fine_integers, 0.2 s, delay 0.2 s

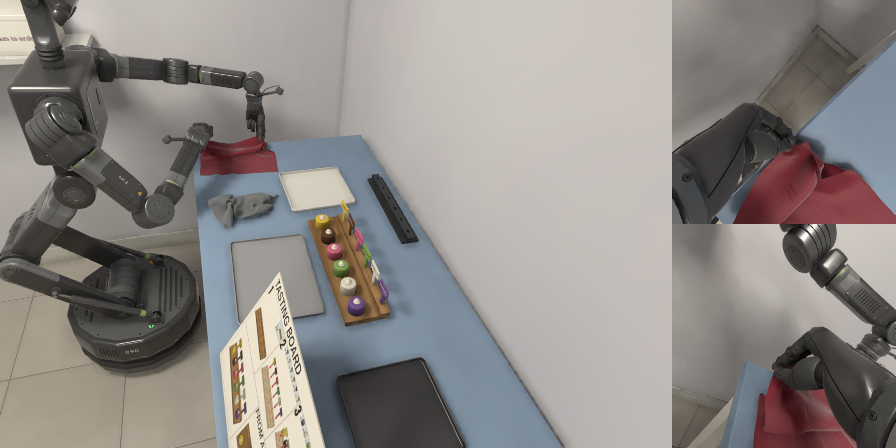R 366 161 873, 5 48 -88, 10 87 48, 0, tips 17 43 124, 24 49 125, 6 47 125, -10 43 56, -22 42 51. L 600 219 845, -10 -63 -77, -13 -76 64, 0, tips 16 -48 124, 26 -54 125, 6 -50 126, -10 -41 57, -22 -42 51. Base. Camera 427 -1374 1770, 24 72 -66, 96 -26 7
36584,16080,87264,1694,30158,7724,0,1693,4333,12422,2449,4937,12546,597,4702,12526,-993,4257,5602,-2172,4160,5090,60028,21905,84469,24418,-2032,-624,0,1599,-4798,12429,2583,-5355,12496,588,-4963,12573,-1009,-4146,5658,-2176,-4161,5123,0,0,0

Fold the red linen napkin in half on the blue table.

35783,15668,91282,1834,29882,8467,13,1949,7650,10525,1735,3078,11623,416,3165,11515,-1033,4227,5622,-2116,4130,5111,59716,20654,89077,25532,-3388,-462,0,1974,-8265,10526,1996,-3766,11739,427,-3194,11479,-982,-4324,5571,-2127,-4116,5126,0,-2,2
